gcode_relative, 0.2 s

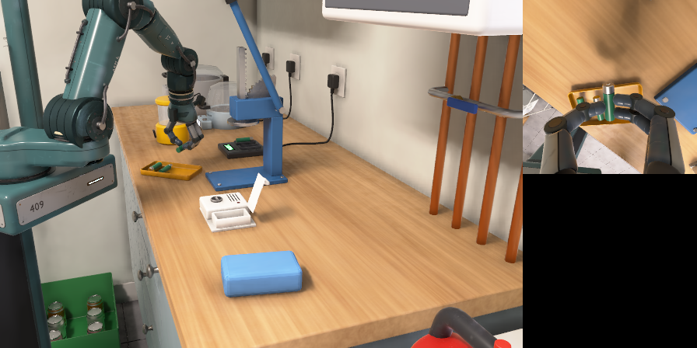R 192 392 972, -10 14 -99, 99 -1 -10, 8, tips 0 -12 109, 10 10 110, -10 11 109. Camera 913 -640 1345, -41 85 -34, 90 44 0

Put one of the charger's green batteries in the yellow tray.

G91 G1 X0.9 Y-22.0 Z-9.1 A-2.0 B-3.3 C4.3 S0.0
